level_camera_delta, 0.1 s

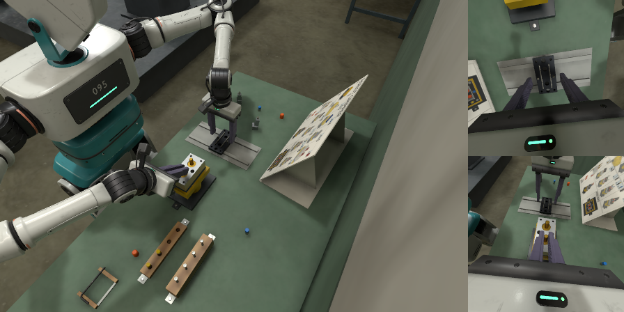R -156 742 510, 38 67 64, 86 0 -51, 11. L -38 825 725, 0 100 0, -86 0 51, 74. Base. Camera 882, 0 80 60, 100 -1 0

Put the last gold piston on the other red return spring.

R500501500500500500489 L500515500500500500500 B500500500
